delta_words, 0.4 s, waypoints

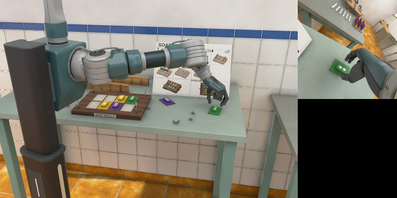R 325 619 1313, -1 100 0, 92 1 -40, 43, tips 15 18 125, 24 76 125, 6 76 125, -10 40 66, -21 39 60. Base. Camera 669, 0 42 91, 100 1 0

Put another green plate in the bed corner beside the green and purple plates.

R left 1 down 22 tipaway 0 open 1t500499500i500500500m500500500r500500499l500500500 B500500500
